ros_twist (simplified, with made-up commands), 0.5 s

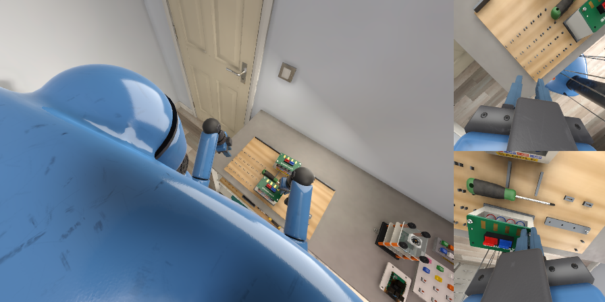R 415 -50 95, 0 0 -100, 43 -90 0, 8. L 377 293 155, 20 -26 -95, -78 -62 0, 30. Base. Camera 79 43 874, 36 32 -88, 66 -75 0

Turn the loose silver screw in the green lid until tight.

right_twist: {linear: {x: 0.000, y: 0.000, z: 0.000}, angular: {x: 0.00, y: 0.00, z: -2.23}}
right_gripper: {position: 0.000}
left_twist: {linear: {x: 0.000, y: 0.000, z: 0.000}, angular: {x: 0.00, y: 0.00, z: 0.00}}
left_gripper: {position: 0.030}
cmd_vel: {linear: {x: 0.000, y: 0.000}, angular: {z: 0.000}}
